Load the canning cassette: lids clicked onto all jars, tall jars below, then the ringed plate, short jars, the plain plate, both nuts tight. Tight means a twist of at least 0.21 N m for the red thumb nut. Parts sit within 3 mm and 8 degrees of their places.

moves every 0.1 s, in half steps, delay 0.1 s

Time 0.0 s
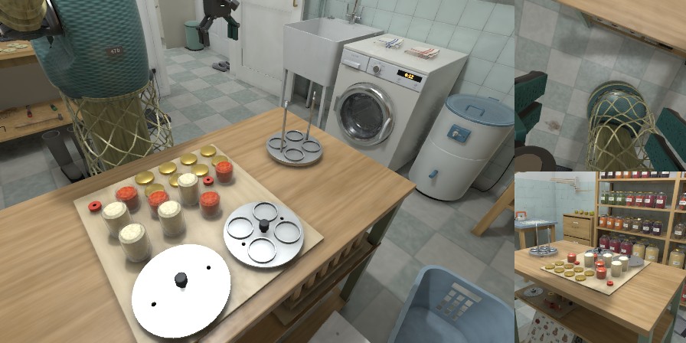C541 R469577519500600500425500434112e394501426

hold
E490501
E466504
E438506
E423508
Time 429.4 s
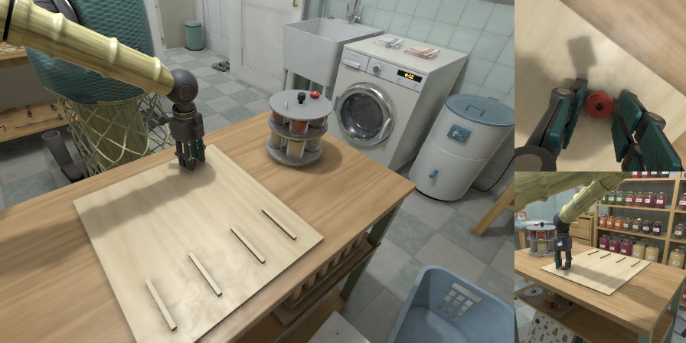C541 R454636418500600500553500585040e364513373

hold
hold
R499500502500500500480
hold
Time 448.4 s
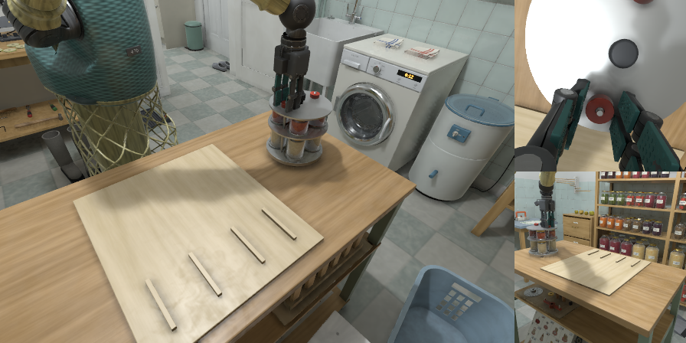C541 R525593435500600500566500425036e416484427

R500502500500422500500
R498502499500400500500
R500500500500394500500
R500500503500394500500
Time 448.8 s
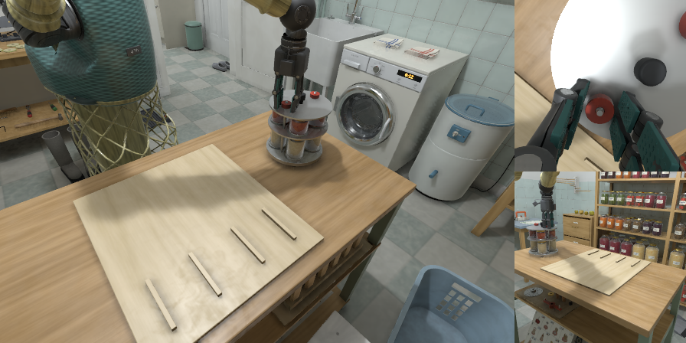C541 R525594435500600500599500483036e414491418

R502500501500394500500
R500500500500394500500
R500500500500394500500e494532469
R499500502501394498500
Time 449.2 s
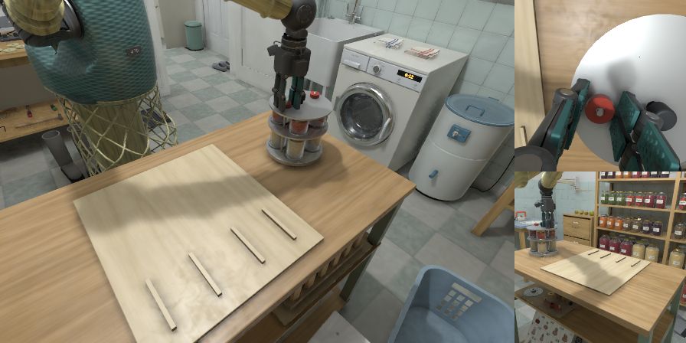C541 R525593435500600500581500559036e413499410

R499500502500394500500
R500500500500394500500
R502500501500394500500
R502500501500396500500
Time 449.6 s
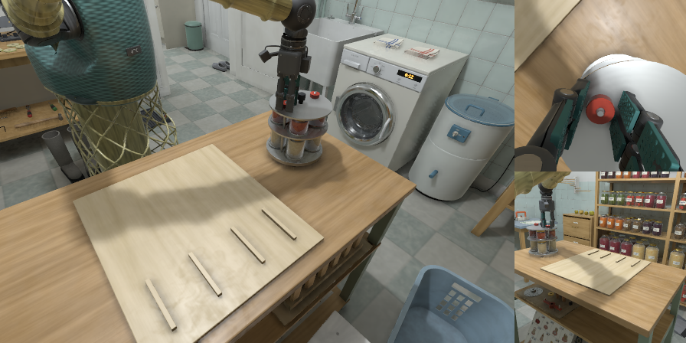C541 R525593435500600500514500599036e412506404

R500500500500396500500
R500500500500394500500
R500500500500394500500
R500500503500394500500
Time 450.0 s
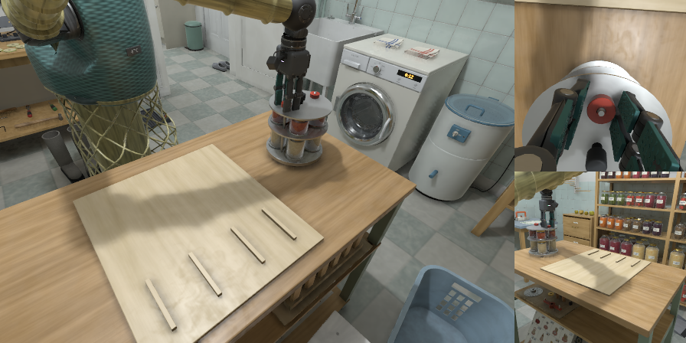C541 R525594435500600500439500579036e412513400

R500500503500394500500
R500500500500394500500
R498500499500394500500
R500500500500394500500
